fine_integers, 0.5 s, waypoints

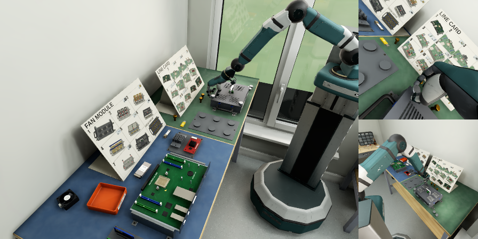R 385 -540 69, 0 0 -100, 49 -87 0, 9, tips 11 30 125, 19 63 125, 7 45 75. Base. Camera 1393 147 832, -57 -54 -62, -69 72 0
38459,-54003,6859,30378,8006,16,883,1090,2969,12462,1899,6252,12452,671,4453,7539,0,0,0

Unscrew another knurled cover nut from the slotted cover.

38434,-54055,6836,30375,8008,18,1681,1343,2466,12470,1732,6868,12448,665,4463,7474,-6,0,-3
